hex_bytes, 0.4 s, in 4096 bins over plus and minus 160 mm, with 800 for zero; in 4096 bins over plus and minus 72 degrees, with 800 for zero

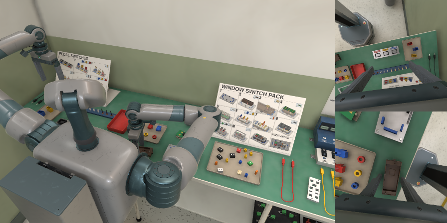R -172 969 854, 0 100 0, -19 0 -98, 70. L -625 692 1097, 0 100 0, -91 0 42, 128. Base. Camera 992, -2 64 77, 100 3 0

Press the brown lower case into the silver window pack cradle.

7FB80280880A809800A7E800800800800800800000800800800
